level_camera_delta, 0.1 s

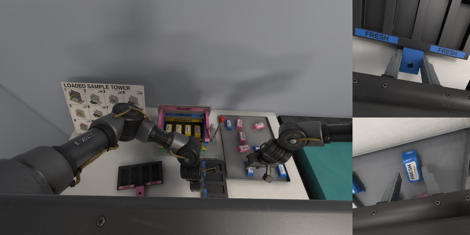R 369 722 200, 0 100 0, -100 0 5, 42. L 108 740 136, 25 97 -2, -6 -1 -100, 36. Base. Head 1 56. Camera 771, 0 83 56, 100 0 0

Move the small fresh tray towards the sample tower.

R499499500500500500500 L498500500500499500484
